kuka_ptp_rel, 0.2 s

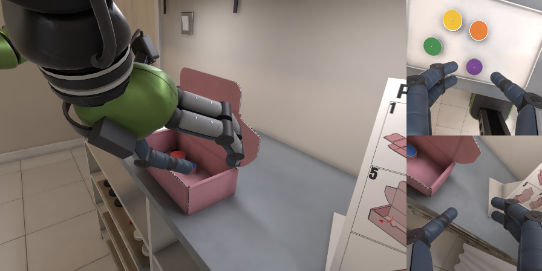R joints 5 -24 137 26 -96 37, 427 -199 173, 75 -5 -66, 44 -71 55, 50, tips 0 -34 145, 12 33 147, -12 33 146. L joints 29 7 99 43 -105 78, 509 364 90, 20 3 -98, 17 -99 0, 49, tips 0 33 145, 12 -32 147, -12 -33 146. Torso joints 747. Base. Camera 277 -385 313, 56 71 -42, 80 -60 5

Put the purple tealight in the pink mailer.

R: GRIP(50.1)
L: PTP_REL {A1 -0.12, A2 -0.36, A3 -3.63, A4 -0.67, A5 3.00, A6 -2.70}
L: GRIP(57.3)
L: SET_thumb({thumb_x 0.0, thumb_y 5.3, thumb_z 0.1})
L: SET_index({index_x 0.0, index_y -5.6, index_z 0.0})
L: SET_middle({middle_x 0.0, middle_y -3.9, middle_z 0.1})
